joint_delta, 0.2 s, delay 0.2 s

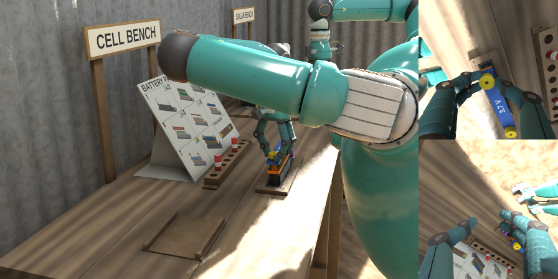R joints 131 103 -98 122 -68 91 76, 378 -342 1043, 0 0 -100, -85 53 0, 38, tips 0 -28 145, 12 27 146, -12 27 146. L joints 117 43 -81 120 -80 81 93, 342 7 948, 1 1 -100, 99 -15 0, 18, tips 0 18 145, 12 -17 146, -12 -18 146. Torso joints 437. Base. Camera -141 905 1322, 58 -76 -31, -80 -59 -4

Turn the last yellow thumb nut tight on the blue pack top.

R499500499500500499500499t500501500i500500500m500500500 L481490524502483527024485t500481492i500515494m500514494 B500500500
